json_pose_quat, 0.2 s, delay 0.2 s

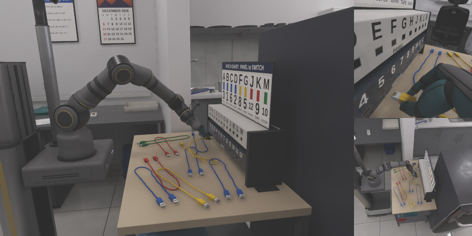R 603 23 72, 60 -1 -80, -1 -100 0, 3, tips 13 29 104, 13 51 105, 5 38 53. Base. Camera 352 -933 394, 12 97 -23, 99 -13 -3
{"arm": {"position": [0.603, 0.023, 0.072], "rotation": [0.001, 0.948, -0.005, 0.319], "gripper": 0.003, "thumb": [0.013, 0.029, 0.104], "index": [0.013, 0.051, 0.105], "middle": [0.005, 0.038, 0.053]}, "base": [0.000, 0.000, 0.000]}

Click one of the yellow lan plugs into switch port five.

{"arm": {"position": [0.608, 0.022, 0.068], "rotation": [0.003, 0.947, -0.008, 0.322], "gripper": 0.000, "thumb": [0.014, 0.034, 0.103], "index": [0.014, 0.045, 0.103]}}
